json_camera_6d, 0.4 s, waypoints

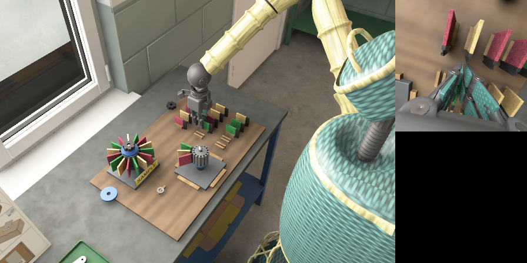R 6 -40 1411, 0 69 73, 57 -60 56, 6. Camera 1046, 0 -69 -73
{"arm": {"position": [0.006, -0.040, 1.411], "rotation": [-0.820, -0.417, 0.393, 0.573, -0.596, 0.563], "gripper": 0.006}}

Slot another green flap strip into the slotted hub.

{"arm": {"position": [0.002, -0.069, 1.349], "rotation": [-0.877, -0.354, 0.325, 0.480, -0.639, 0.600], "gripper": 0.000}}
